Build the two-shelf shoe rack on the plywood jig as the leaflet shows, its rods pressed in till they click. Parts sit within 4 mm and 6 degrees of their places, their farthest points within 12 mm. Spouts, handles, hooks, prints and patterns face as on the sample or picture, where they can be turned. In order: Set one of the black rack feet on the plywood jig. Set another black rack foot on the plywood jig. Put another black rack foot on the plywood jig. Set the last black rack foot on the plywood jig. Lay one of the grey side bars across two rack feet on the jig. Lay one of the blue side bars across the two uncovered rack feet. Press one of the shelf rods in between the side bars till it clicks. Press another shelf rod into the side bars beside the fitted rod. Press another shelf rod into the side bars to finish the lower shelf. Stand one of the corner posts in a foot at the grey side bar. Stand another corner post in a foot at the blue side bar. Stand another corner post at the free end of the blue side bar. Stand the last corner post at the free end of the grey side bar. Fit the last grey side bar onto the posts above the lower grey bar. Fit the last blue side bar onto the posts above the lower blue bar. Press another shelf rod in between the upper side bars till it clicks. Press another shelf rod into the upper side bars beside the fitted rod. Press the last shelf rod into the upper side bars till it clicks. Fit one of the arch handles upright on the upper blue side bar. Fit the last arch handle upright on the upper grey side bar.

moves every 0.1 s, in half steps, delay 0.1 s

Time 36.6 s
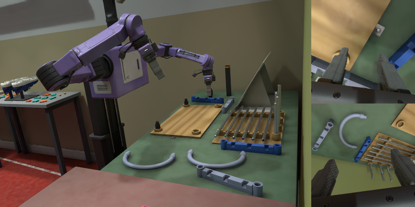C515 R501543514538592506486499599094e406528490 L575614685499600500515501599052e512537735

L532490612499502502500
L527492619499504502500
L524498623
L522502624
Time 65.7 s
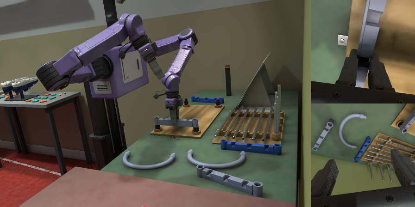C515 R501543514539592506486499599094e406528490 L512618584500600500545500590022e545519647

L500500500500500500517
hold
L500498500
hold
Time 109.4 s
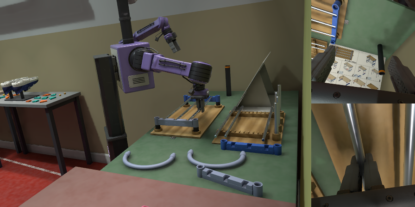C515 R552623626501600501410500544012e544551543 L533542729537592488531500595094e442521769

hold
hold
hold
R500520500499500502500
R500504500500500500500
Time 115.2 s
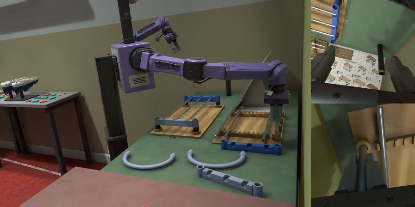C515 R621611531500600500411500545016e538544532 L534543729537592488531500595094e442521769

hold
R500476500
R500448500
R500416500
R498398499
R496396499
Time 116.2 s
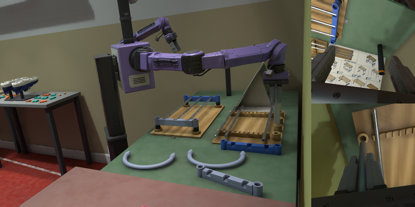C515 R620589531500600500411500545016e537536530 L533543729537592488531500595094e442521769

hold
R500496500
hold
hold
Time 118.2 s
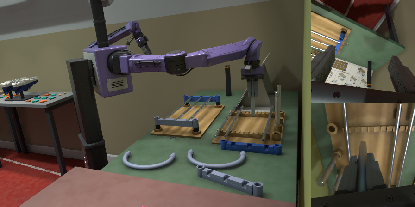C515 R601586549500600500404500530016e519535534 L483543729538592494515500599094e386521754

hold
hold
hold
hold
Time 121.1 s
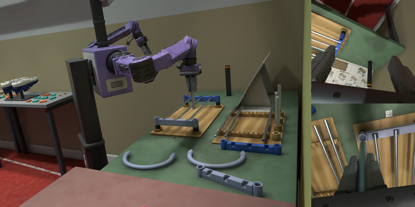C515 R537579572500600500410500544016e485534506 L483543729538592494515500599094e386521754

R500558500
R500550500
R500542500e501496498
R500536500e502496499
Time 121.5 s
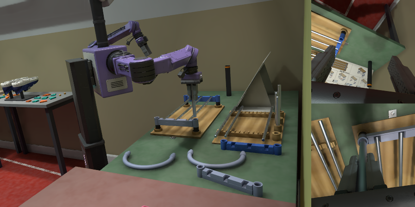C515 R537589572500600500410500544016e485535506 L483543729538592494515500599094e386521754

R500532500e502496499
R501530498
R501532498
R502532499
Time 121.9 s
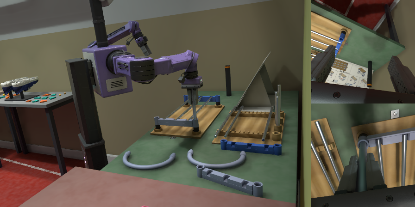C515 R537594572501600500410500544016e485534506 L483543729538592494516500599094e386521754

R502528499
R502530499
R503532497
R503532497499502502500
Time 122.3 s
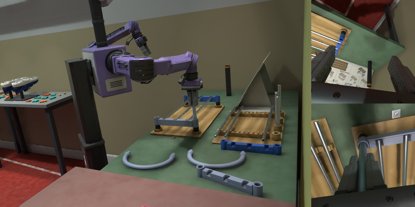C515 R537596572501600500410501544016e486534506 L482543730539592494516500599094e386521754

hold
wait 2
R501516498500500500500
R500502500
R500500500
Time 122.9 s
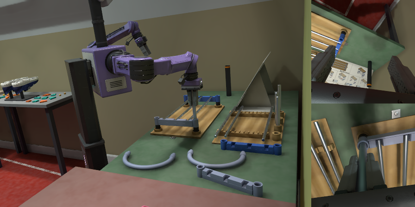C515 R537596572501600500411501545016e485534506 L482543730539592494515500599094e386521754

R500500500500500500531
hold
hold
hold
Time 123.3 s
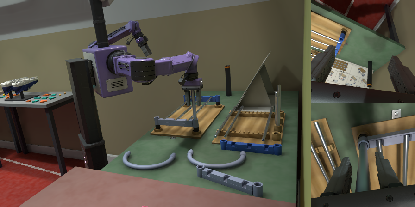C515 R537596572501600500410501545047e485534506 L483543729538592494515500599094e386521754

R500496500
R500476500
R500454500
R498436499498500501500
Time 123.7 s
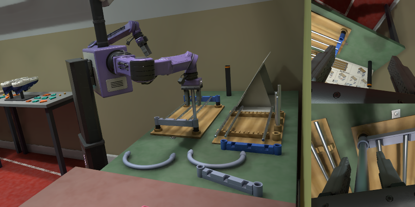C515 R537595572501600500411501545047e485534506 L483543729538592494515500599094e386521754

R496432499
R498444499
R502460501500500500500
R502478501
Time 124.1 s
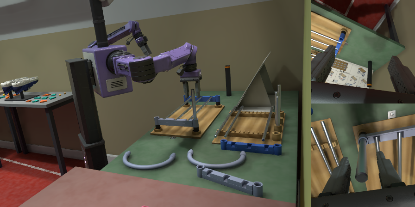C515 R537583572501600499411501545047e485534506 L483543729538592494515500599094e386521754

R502490501
hold
hold
B501500501
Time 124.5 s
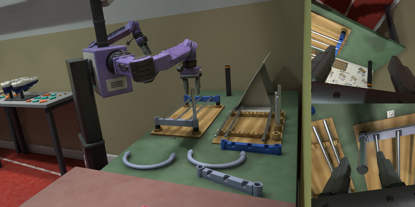C515 R537581572501600499411501545047e486534506 L483543729538592494515500599094e386521754

B507500510
B518500527
R505502505500500500500 L503502503 B530501546
B539502561
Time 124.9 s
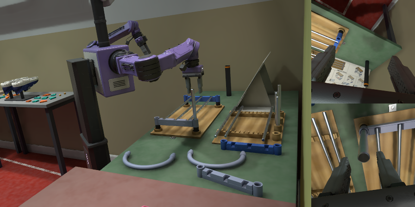C515 R545581582501600500408501539047e499534514 L481542735539592497509499600094e384521755

L505506512 B544503567
B543503566
R498498501 B538503558
B529502543
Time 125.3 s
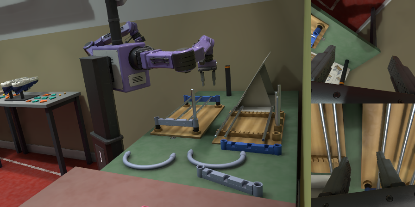C515 R566582615501600499403501523047e527534535 L477543755538592503492500600094e377521755

L496496493 B517501525
R496498493 B509501505
R496498491 L500496492 B514501488
B529500473
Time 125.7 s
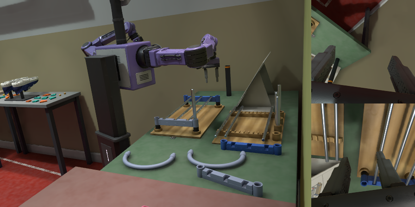C515 R571581626501600500402501517047e542533549 L475542761539592505487500599094e376521758

R506504502 B543499463
R514508508499500502500 B550499459
L516508511 B550499461
B542499467
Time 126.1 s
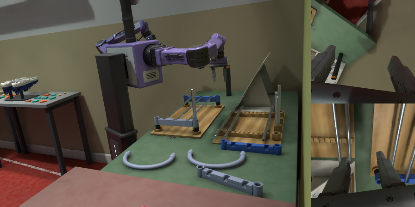C515 R584581625501600500404501527047e545534550 L502543769539592501496500600094e397521772

B527500477
R488494492
hold
L486496496
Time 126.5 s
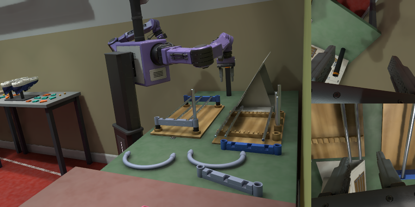C515 R590581623501600500405501533047e547534550 L516543771539592499502500600094e416520783

hold
hold
hold
hold
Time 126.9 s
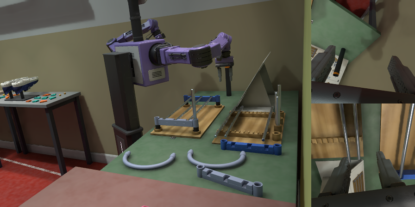C515 R590581623501600500405501532047e548534551 L515543772539592499502500600094e415521782

L496498499
hold
hold
hold
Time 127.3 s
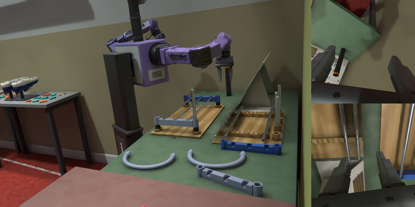C515 R589581623501600500405501532047e548534551 L515542771539592499502500600094e415521782

hold
hold
R523496492500504500503
R550494485500506500500
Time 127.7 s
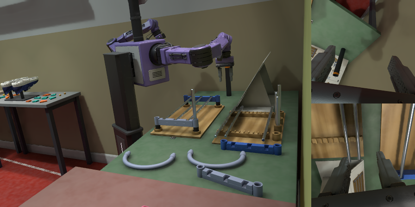C515 R590581623501600500405501532049e548534551 L515543771539592499502500600094e415521782

R585492478502508501500
R609492474501508502500
R624490472
R630492471500506500500
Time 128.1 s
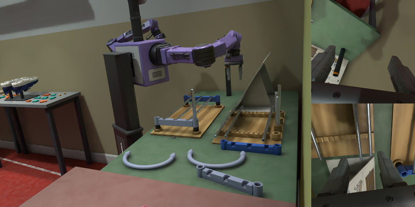C515 R604580620500600500407500536050e551533553 L515543772539592499502500600094e415521782

R633496470501506498500
R633500470501506498500
R632506466501506498500
R631512461499506498500
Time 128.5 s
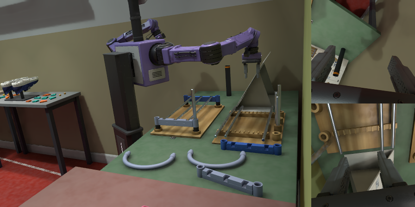C515 R628579614499600501408499540050e563532562 L515543772539592499502500600094e415521782

R626518458499506498500
R620522456499506498500
R602522460499506498500
R582518464499506498500e540508559
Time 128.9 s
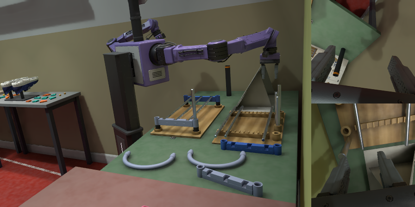C515 R649583607499600501410498543050e572532574 L515543771539592499502500600094e415521782

R550512476
R524506488
R507502496499502498500
hold
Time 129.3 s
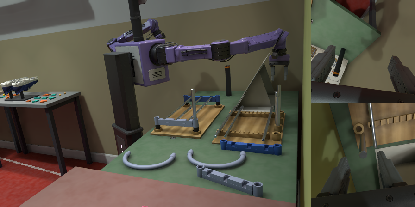C515 R655584604499600500410499544050e575533579 L515543772539592499502500600094e415521782

R500500500
hold
R500512500500500500493
R499532502
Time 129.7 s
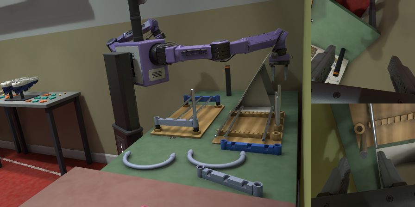C515 R655584604500600500411500545050e575533579 L515543772539592499502500600094e415521782

R499554502
R499572502
R500582500
R500586500
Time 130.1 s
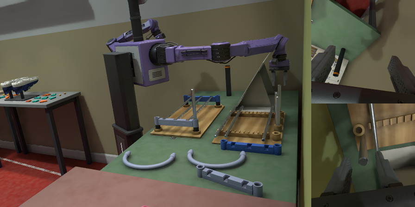C515 R655593604500600500411500545043e575535579 L515543771539592499502500600094e415521782

R501580498
R501570498501500498500
R500556500
R500544500
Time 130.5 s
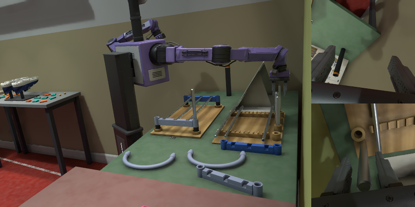C515 R655608604500600500411500545043e576539580 L515543771539592499502500600094e415521782

R500530500e501514504
Re499512502
hold
hold
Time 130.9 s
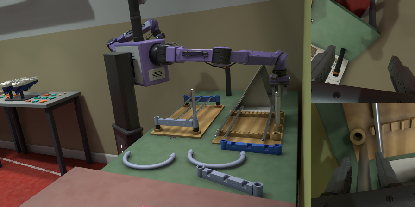C515 R655612604500600500411500545043e576541581 L515543772539592499502500600094e415520782

hold
hold
R498500499500500500460
R498500499500500500460
R500500500500500500475
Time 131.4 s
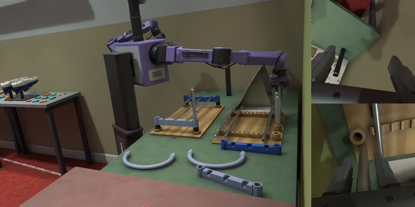C515 R655611604500600500411500545016e576541580 L515543772539592499502500600094e415520782

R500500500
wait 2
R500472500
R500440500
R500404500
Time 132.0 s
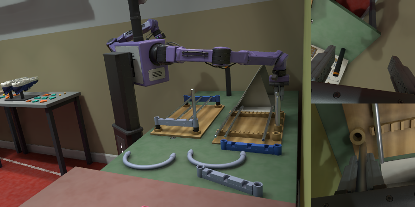C515 R655611604500600500411500545016e576541580 L515543771539592499502500600094e415520782

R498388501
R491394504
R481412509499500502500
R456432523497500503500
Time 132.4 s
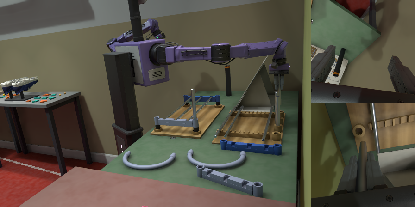C515 R654592604501600500411501545017e574534577 L515543772539592499502500600094e415520783

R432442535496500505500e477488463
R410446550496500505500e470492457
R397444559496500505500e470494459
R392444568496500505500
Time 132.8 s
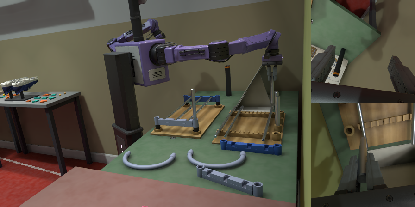C515 R643582611499600498411500545016e570532570 L515543771539592499502500600094e415521782

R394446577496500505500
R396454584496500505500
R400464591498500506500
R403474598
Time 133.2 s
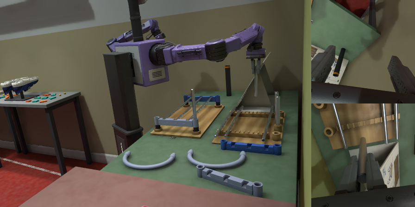C515 R626573623497600496411499545016e568530568 L515543771539592499502500600094e415521782

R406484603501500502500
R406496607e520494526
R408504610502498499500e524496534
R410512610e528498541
